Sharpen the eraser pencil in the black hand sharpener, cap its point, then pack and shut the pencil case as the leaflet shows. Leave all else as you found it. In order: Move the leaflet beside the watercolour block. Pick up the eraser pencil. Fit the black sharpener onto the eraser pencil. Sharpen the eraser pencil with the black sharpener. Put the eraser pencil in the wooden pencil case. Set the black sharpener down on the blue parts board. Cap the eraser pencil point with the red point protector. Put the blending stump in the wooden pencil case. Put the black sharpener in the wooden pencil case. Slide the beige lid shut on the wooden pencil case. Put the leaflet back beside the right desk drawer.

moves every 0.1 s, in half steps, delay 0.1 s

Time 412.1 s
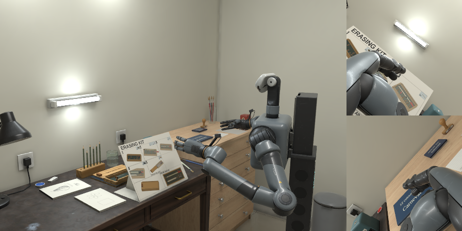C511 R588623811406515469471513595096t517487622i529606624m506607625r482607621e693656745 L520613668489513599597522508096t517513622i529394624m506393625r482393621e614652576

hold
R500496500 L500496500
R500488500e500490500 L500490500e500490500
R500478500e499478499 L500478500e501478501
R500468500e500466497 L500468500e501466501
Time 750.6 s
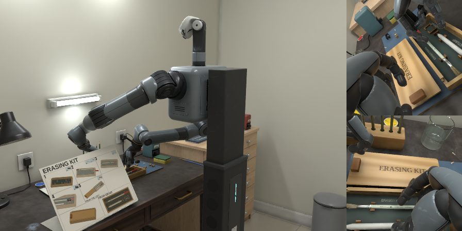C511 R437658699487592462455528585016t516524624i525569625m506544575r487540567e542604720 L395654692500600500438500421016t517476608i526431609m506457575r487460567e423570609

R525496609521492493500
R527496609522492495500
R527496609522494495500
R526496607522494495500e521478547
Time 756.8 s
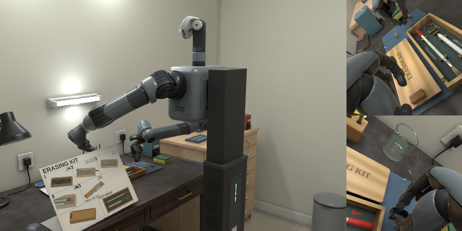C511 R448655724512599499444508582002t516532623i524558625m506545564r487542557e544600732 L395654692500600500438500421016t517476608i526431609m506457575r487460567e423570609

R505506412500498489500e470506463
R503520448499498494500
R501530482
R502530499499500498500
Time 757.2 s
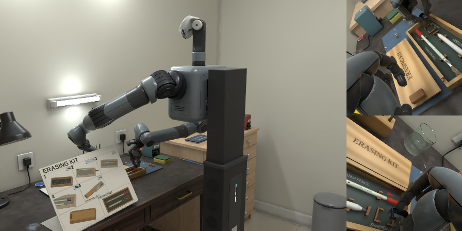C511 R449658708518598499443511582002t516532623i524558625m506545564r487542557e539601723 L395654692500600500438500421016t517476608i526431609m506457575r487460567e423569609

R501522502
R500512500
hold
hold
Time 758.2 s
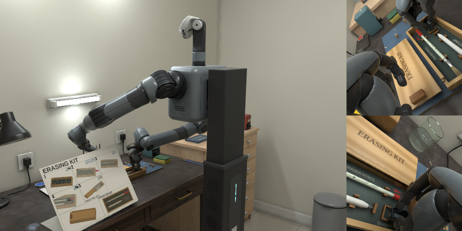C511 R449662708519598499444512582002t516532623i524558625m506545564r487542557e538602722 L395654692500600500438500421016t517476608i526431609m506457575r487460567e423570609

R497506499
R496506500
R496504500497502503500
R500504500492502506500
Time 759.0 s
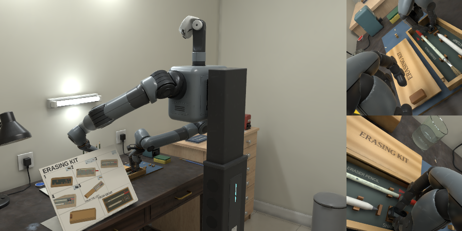C511 R449665708514599493444514582003t518532623i524558625m506545564r486543556e540603722 L395654692500600500438500421016t517476608i526431609m506457575r487460567e423569609

hold
R499500498500500500500
R500500500
hold
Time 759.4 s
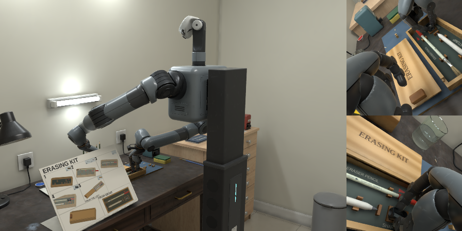C511 R448665708514599493444514582003t517532623i524558625m506545564r486543556e541603722 L395654692500600500438500421016t517476608i526431609m506457575r487460567e423570609

hold
hold
R500500500
R503498501
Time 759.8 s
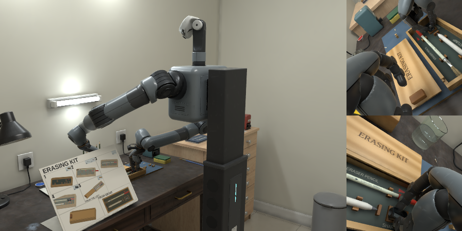C511 R449665708514599492444514582003t517532623i524558625m506545564r486543556e541603722 L395654692500600500438500421016t517476608i526431609m506457575r487460567e423570609

hold
R503500503502500499500
R503504501506500495500
R499506498509500491500
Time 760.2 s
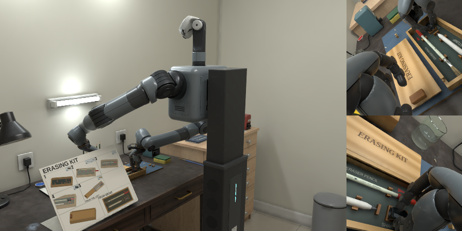C511 R449665708514599493444514582003t517532623i524558625m506545564r486543556e541603722 L395654692500600500438500421016t517476608i526431609m506457575r487460567e423570609

R500500500498500501500
hold
hold
hold
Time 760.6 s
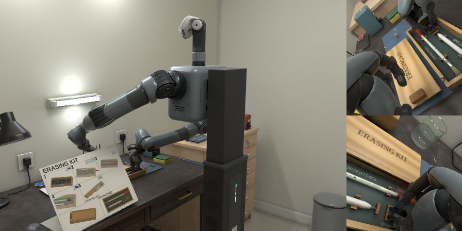C511 R449665708515599494444514582003t516532623i524558625m506545564r486543556e541603722 L395654692500600500438500421016t517476608i526431609m506457575r487460567e423570609

hold
hold
Rt503511497i499490496
Rt501504499i500496499
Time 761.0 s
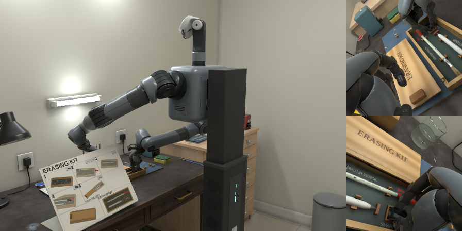C511 R449665708515599494444514582003t517532623i524558625m506545564r486543556e541603722 L395654692500600500438500421016t517476608i526431609m506457575r487460567e423570609

Rt500499500i500501500
Rt500499500i500501500
Rt500498500i500501500
Rt500498500i500502500
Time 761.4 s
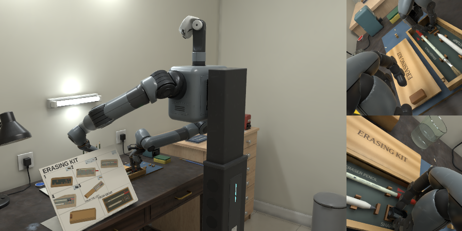C511 R449665708515599494444514582005t516531623i525560625m506545564r486543556e541603722 L395654692500600500438500421016t517476608i526431609m506457575r487460567e423570609

Rt500496500i500503500
Rt500496500
Rt500496500
hold
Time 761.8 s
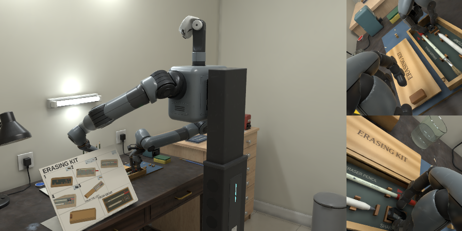C511 R449665708515599494444514582009t516528623i525562625m506545564r486543556e541603722 L395654692500600500438500421016t517476608i526431609m506457575r487460567e423570609

hold
hold
R500492500t501499500
R499486498t501502501i500499500m500499511r500497511
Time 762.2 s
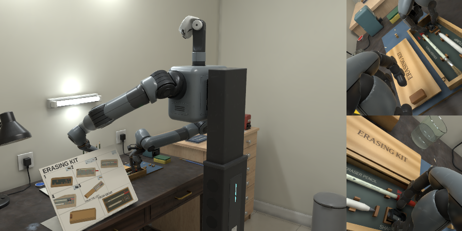C511 R449665708515599494444514582011t516526623i525563625m506545564r486543556e541603722 L395654692500600500438500421016t517476608i526431609m506457575r487460567e423570609

R495490494t501502500i500497499
R491496489t500506499i499493498m500500507r500499507
R493498490t500504500i500499500m500500503r500500502
Rt500504499i500498499m500500501
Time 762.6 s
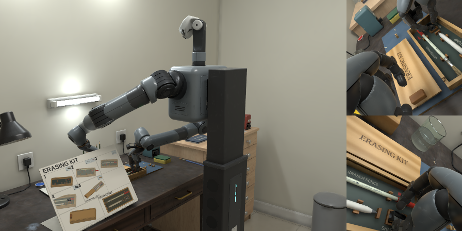C511 R448663706515599494444514582005t517530623i525558624m506544574r487540566e540603721 L395654692500600500438500421016t517476608i526431609m506457575r487460567e423570609

Rt499500501i500503501m500500501
Ri500503501
hold
R500502500
R502504499t500501500
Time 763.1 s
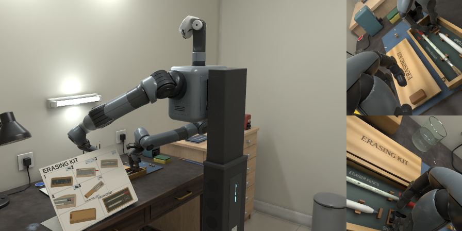C511 R448663706515599494444514582005t516530624i525561625m506544575r487540566e539603721 L395654692500600500438500421016t517476608i526431609m506457575r487460567e423570609

R504506498
hold
hold
R500500500
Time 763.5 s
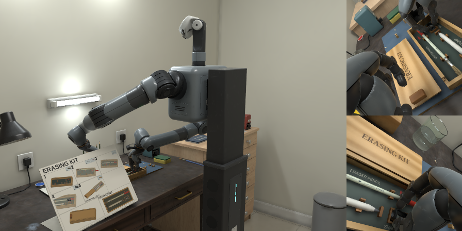C511 R448664706515599494444514582005t516531624i525562625m506544575r487540566e540603721 L395654692500600500438500421016t517476608i526431609m506457575r487460567e423570609

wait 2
R501500497t501500499
R503498497
R503498497
R504498498
hold
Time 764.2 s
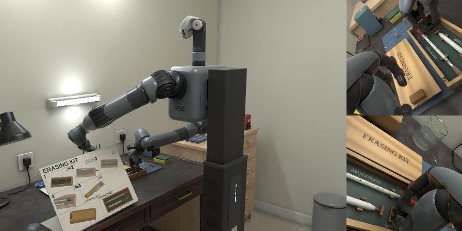C511 R449664705515599494444514582005t517531623i525562625m506544575r487540566e540603720 L395654692500600500438500421016t517476608i526431609m506457575r487460567e423570609

hold
hold
R500488500
R500478500t500501501i500497500
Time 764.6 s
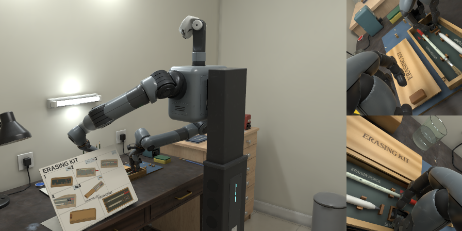C511 R449664705515599494444514582005t517531623i525562625m506544575r487540566e540603720 L395654692500600500438500421016t517476608i526431609m506457575r487460567e423570609

R501480493t500503501i500495500
R501488487t500504500i500494500
R501496488t499506500i499494500
R503502492t499505500i499494500
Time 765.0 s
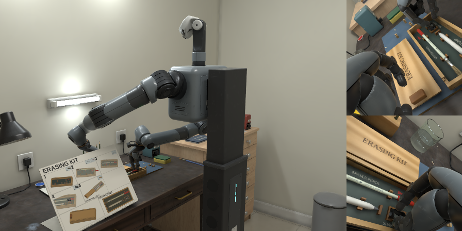C511 R449660704515599494444514582001t517533624i524557625m506544575r487540566e540603720 L395654692500600500438500421016t517476608i526431609m506457575r487460567e423570609

Rt500505500i500495500
Rt500506500
Rt501504499i500494498
Rt501507497i499492497m500500497r500500497
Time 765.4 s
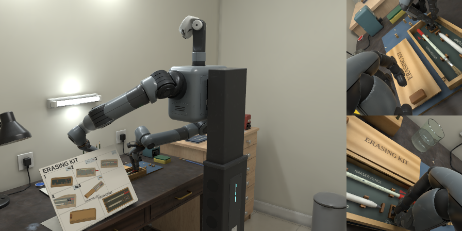C511 R449660703515599494444514582000t517539624i524552625m506544575r487540566e540603720 L395654692500600500438500421016t517476608i526431609m506457575r487460567e423570609

Rt501503499i500495499
R501502502t501504499i500496499m500500497r500500497
R500504504m500500497r500501498
R500508504t501503499i500498499m500500499r500501499
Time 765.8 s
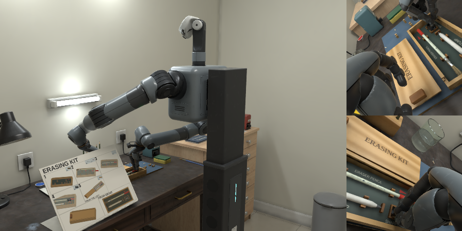C511 R449660703515599494444514582000t516540624i524550625m506544572r487540563e540603720 L395654692500600500438500421016t517476608i526431609m506457575r487460567e423570609

R502508504t501504499i500497499r500500501
R503508501t501505499i500496499r500500501
R503510501m500500499r500500499
R500500500t501503499i500497499r500500499
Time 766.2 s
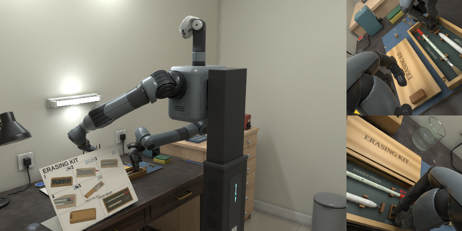C511 R449662704515599494444514582000t516540624i524551625m506544571r487541563e540603720 L395654692500600500438500421016t517476608i526431609m506457575r487460567e423570609

R502498499t501502499i500500499m500500501r500500501
Rm500500503r500500502
Rt501503499r500500502
hold
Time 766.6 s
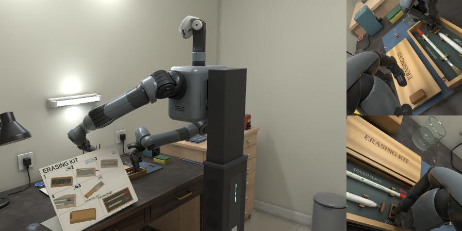C511 R449662704515599494444514582000t516538624i524549624m506544571r487541564e541603720 L395654692500600500438500421016t517476608i526431609m506457575r487460567e423570609

Rt501503499i500501500r500500501
Rm500500501
R501500502
Rt501504499
R502502504
hold
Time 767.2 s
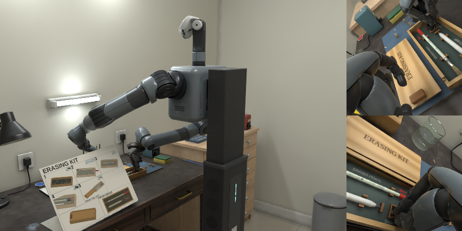C511 R450662704515599494444514582000t516538624i524548624m506544574r487541565e541603720 L395654692500600500438500421016t517476608i526431609m506457575r487460567e423570609

R502502504
hold
R503504501t500503499i500502500
R502508499
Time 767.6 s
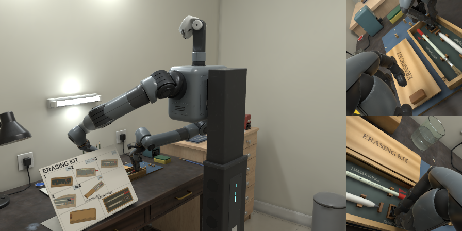C511 R450662705515599494444514582000t516538624i524548624m506544574r487541565e541603720 L395654692500600500438500421016t517476608i526431609m506457575r487460567e423570609

R500508500
Rt501503499
hold
Rm500500499
